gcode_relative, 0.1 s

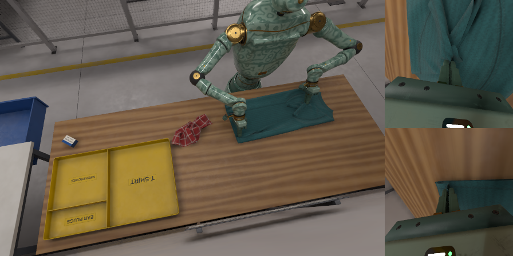R 550 -270 29, 50 4 -86, -86 -3 -50, 4. L 409 236 34, 49 1 -87, -87 -4 -49, 4. Base. Camera 967 -618 1137, -42 5 -91, 18 98 -3

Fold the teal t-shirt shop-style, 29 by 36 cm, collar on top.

T1 G91 G1 X-1.8 Y-0.2 Z-0.5 A0.0 B0.0 C0.0 S2.2
T2 G91 G1 X-2.4 Y0.4 Z-0.6 A-0.1 B0.8 C-0.5 S3.5
